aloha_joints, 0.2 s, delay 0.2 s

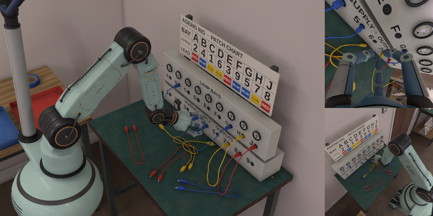R joints 1 43 124 13 -48 54, 580 -54 906, 81 -19 -56, 11 -88 46, 25, tips 0 -21 146, 18 10 147, -18 10 146. Torso joints 312. Base. Camera -317 -1074 2090, 44 64 -63, 82 -57 0
[0.018, 0.746, 2.166, 0.234, -0.836, 0.950, 0.18, 0.000, -0.021, 0.146, 0.018, 0.010, 0.147, -0.018, 0.010, 0.146, 0.312, 0.000, 0.000, 0.000]

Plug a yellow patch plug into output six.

[-0.087, 0.857, 1.967, 0.658, -0.633, 0.815, 0.17, 0.000, -0.021, 0.146, 0.018, 0.010, 0.147, -0.017, 0.010, 0.146, 0.312, 0.000, 0.000, 0.000]
